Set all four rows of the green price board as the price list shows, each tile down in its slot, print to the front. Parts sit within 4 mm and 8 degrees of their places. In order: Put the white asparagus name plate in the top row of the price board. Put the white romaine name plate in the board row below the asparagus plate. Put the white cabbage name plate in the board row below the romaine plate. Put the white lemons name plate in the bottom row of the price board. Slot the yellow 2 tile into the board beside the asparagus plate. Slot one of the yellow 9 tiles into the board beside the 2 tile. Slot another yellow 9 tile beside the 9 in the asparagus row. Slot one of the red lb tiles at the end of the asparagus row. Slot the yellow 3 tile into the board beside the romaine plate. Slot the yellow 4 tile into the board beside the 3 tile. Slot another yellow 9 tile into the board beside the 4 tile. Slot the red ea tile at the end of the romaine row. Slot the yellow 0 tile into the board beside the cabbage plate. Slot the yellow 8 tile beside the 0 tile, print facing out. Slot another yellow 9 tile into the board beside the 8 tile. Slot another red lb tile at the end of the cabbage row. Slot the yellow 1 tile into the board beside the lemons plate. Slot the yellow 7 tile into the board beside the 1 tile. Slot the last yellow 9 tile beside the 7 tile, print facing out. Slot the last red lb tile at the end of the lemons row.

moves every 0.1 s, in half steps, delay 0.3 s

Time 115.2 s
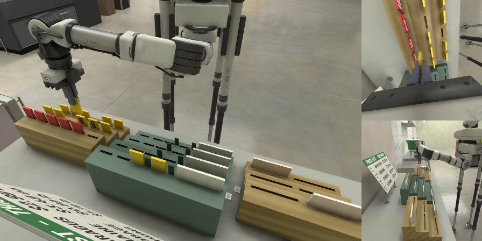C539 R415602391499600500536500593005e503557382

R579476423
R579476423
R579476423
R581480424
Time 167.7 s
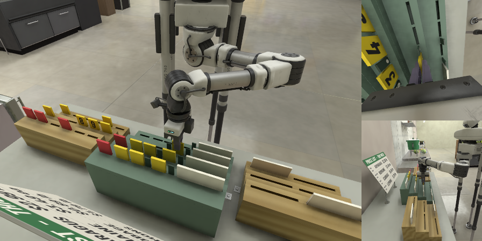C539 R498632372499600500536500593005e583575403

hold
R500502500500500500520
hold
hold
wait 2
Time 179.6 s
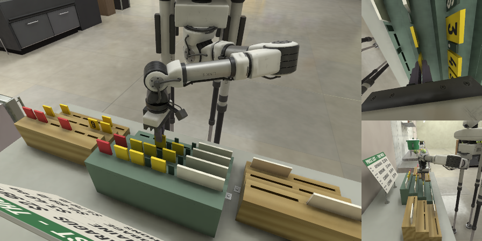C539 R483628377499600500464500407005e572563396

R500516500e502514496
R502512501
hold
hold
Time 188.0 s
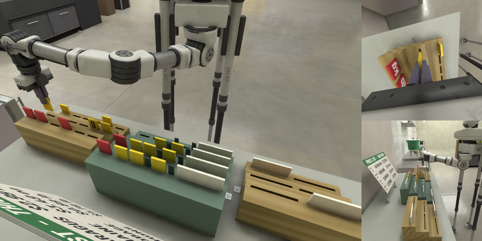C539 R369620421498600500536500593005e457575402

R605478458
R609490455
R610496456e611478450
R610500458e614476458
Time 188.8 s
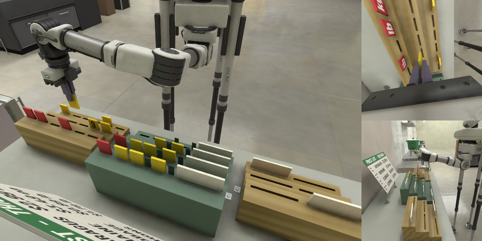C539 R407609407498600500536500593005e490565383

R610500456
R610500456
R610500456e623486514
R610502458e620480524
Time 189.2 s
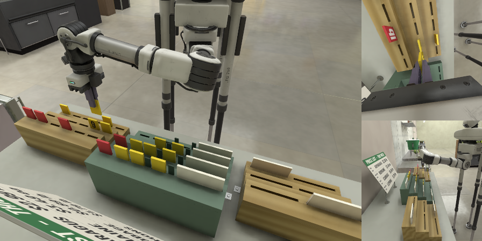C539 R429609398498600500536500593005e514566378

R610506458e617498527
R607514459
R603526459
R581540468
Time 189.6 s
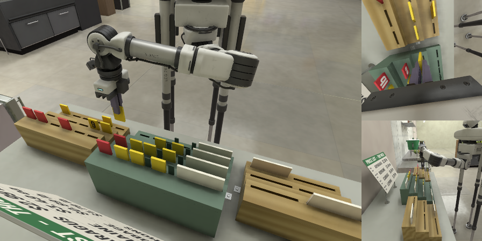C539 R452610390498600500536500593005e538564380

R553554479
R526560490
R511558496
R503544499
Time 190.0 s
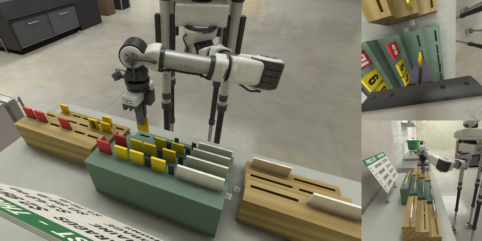C539 R471617382498600501536500593005e561572387

R500526500
R500510500
hold
hold
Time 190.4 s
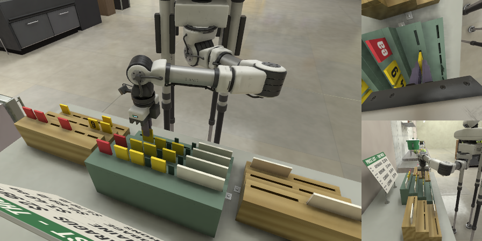C539 R473626382499600501536500593005e563576387

R498506499
R498512499
R498520499
R500524500
R500524500
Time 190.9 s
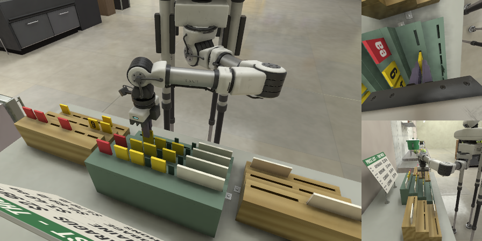C539 R472627382499600501536500593005e563577387

R500520500
R500512500
hold
hold
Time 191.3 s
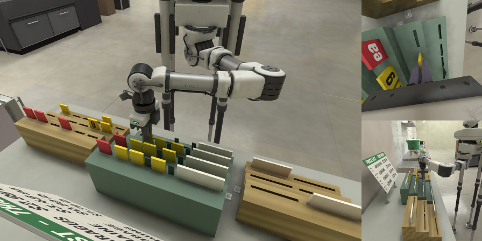C539 R472632382499600501536500593005e563579387

R500502500500500500520
hold
hold
hold
hold
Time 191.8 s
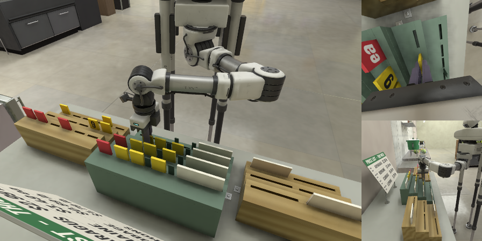C539 R472633382499600501536500593005e563579387

hold
R500494500
R500484500
R496466500
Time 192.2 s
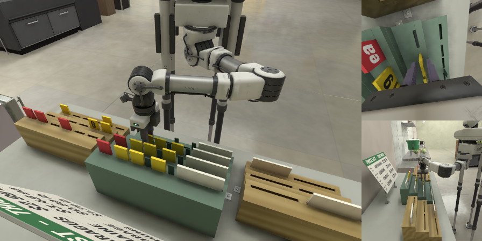C539 R472633382499600501536500593025e563579387

R491448501
R470436504
R440434509
R412442512
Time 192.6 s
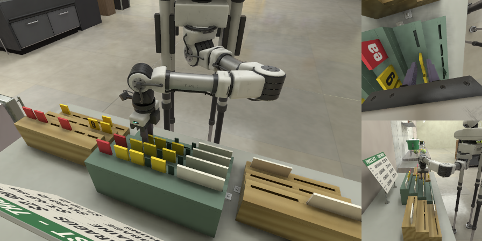C539 R472630382499600501536500593025e563578387

R397456512e396472468
R390470513e390480472
R387478514e387482479
R386482516e384482487
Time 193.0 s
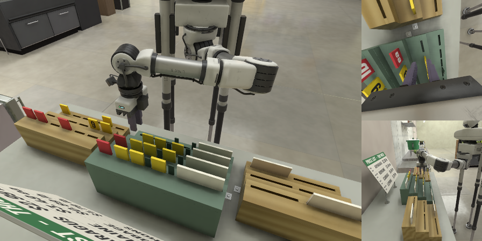C539 R461617383499600501536500593025e552570383

R386484516
R387486514
R387488514
R388494513
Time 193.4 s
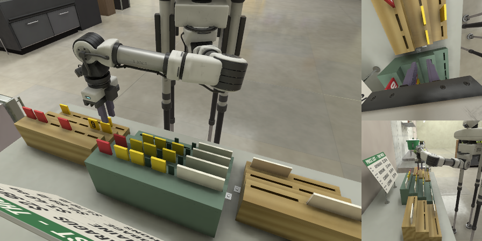C539 R439612386499600501536500593025e528566378

R392506514
R408524511
R433542508
R462554503
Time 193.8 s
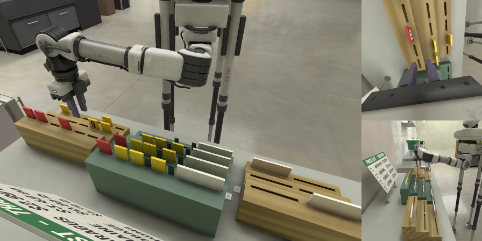C539 R415609389499600501536500593025e505563380

R483554499
R496542498
R500524500
R501512498
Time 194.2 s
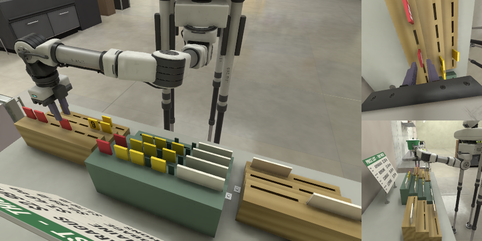C539 R401617390499600500536500593025e491567383

hold
R500500500
hold
hold
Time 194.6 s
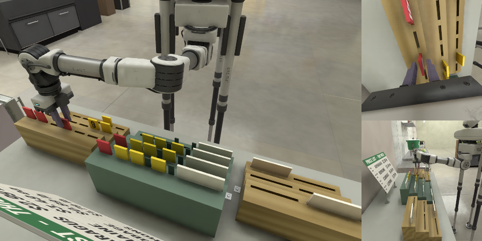C539 R400623390499600500536500593025e490570382

hold
hold
R500500500500500500475
hold
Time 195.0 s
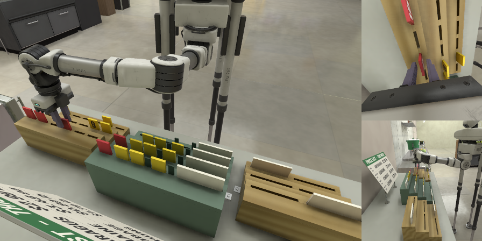C539 R400623390499600500536500593025e490570382

hold
hold
hold
hold
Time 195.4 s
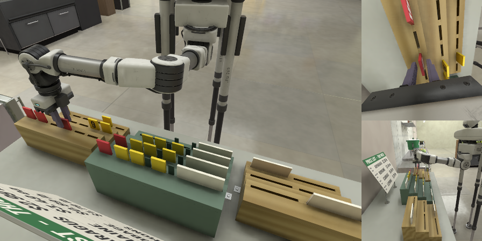C539 R400623390499600500536500593025e490570382

hold
hold
R500498500
R500488500
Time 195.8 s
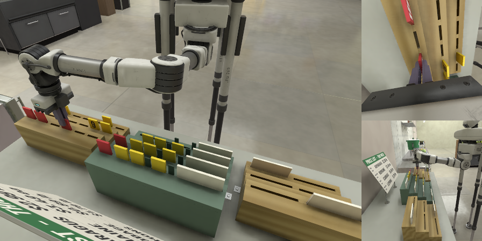C539 R400623390499600500536500593005e490570382

R500472500
R502450501
R504436500
R513428499
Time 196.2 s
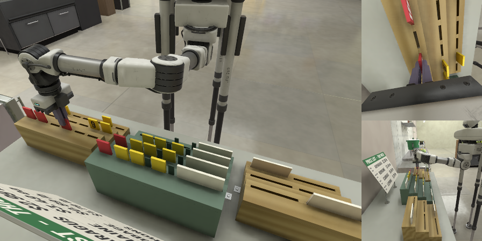C539 R400622390499600500536500593005e490569382

R534434497
R563450496
R587472494
R603490492e603502479
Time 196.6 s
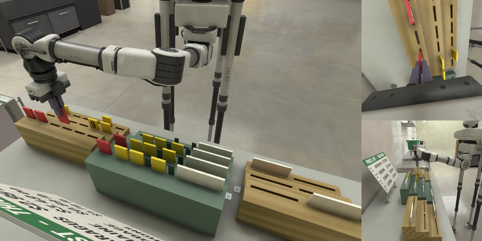C539 R402608390499600500536500593005e493562383

R611504491
R614514493
R613520495
R612526494
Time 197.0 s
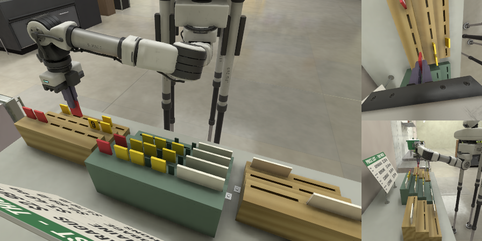C539 R417603389498600500536501593005e507560381

R608532492
R602542492
R586552493
R558564497
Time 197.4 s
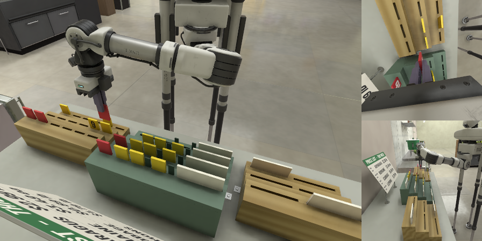C539 R440607388498600500536501593005e529563379

R531566498
R512560498
R503546499
R500528500
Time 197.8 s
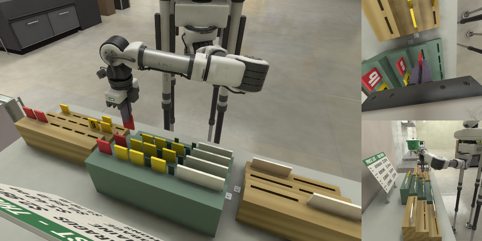C539 R457617387498600500536500593005e547570382

R500512500
hold
hold
R500506500
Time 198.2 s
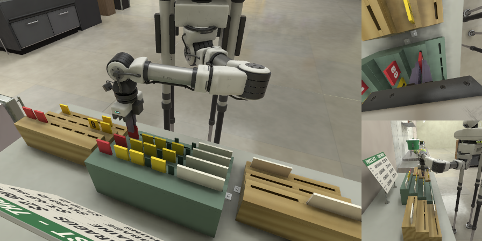C539 R459626387499600501536500593005e549574382

R500514500
R500522500e499520497
R500524500e501516498
R498522499e501514498
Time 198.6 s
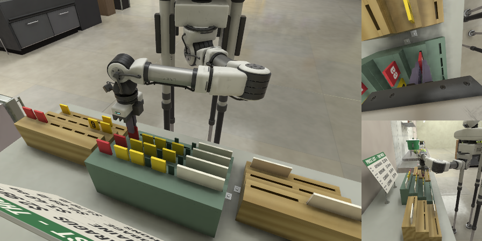C539 R459627387499600501536500593005e550575382

R500518500
R499512502
hold
hold
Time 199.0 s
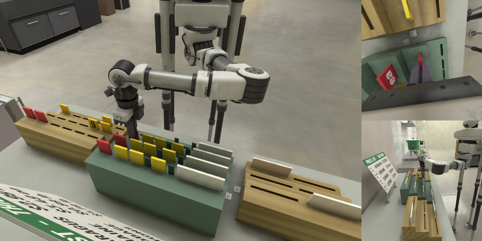C539 R459632387499600501536500593005e550578381

R500506500500500500520
hold
hold
hold
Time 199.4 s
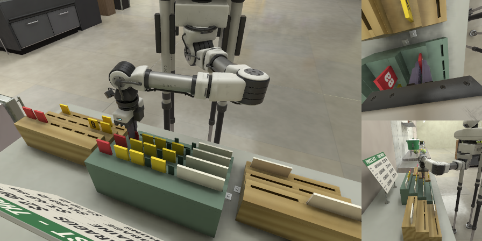C539 R459633387499600500536500593005e550578381

hold
hold
R500496500
R500490500
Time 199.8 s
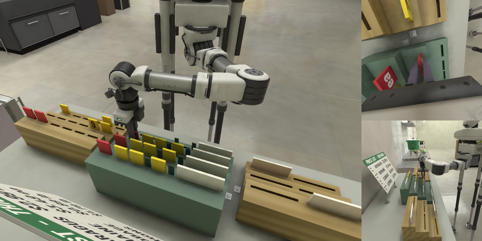C539 R459633387499600500536500593017e550579381

R500482500
R497464503
R492448508
R475446522
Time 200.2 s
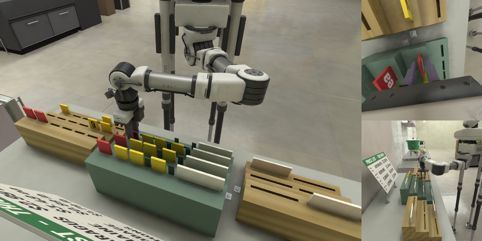C539 R459633387499600500536500593025e550578381

R458456541
R438478558
R426496570
R421512577
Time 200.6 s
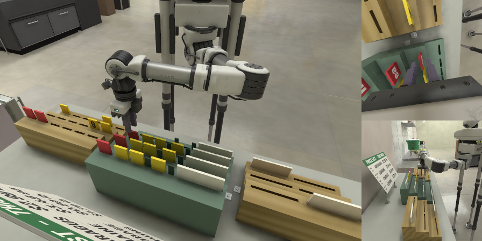C539 R457624389499600500536500593025e547573381

R421522577
R423536573
R426546570
R441560555e422530499
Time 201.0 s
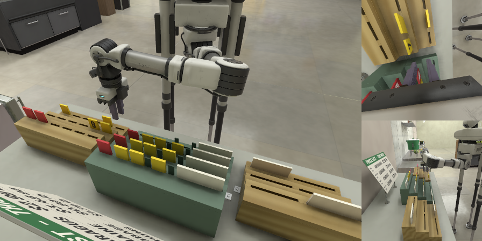C539 R443622402499600500536500593025e530569378

R460568537
R481566518
R493554506
R499536502
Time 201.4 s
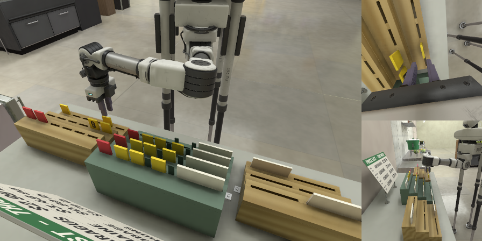C539 R428631416499600500536500593025e510572377

R500518500
R501506498
hold
hold
